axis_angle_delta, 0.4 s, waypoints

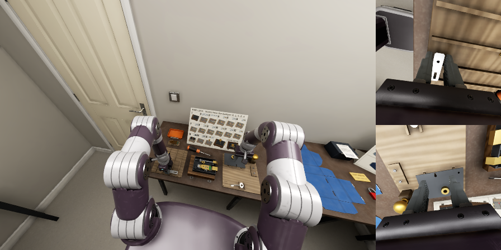R 496 -212 1021, 1 0 -100, -2 100 0, 42. L 371 235 932, 0 -7 -100, 100 2 0, 25. Base. Camera 23 18 1748, 69 15 -70, 22 -98 0

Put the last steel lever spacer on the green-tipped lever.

right position: 0.0 0.0 0.0
left position: 0.0 0.0 -0.5; rotation: 0.30 -0.95 0.09 0.1
base: 0.0 0.0 0.0
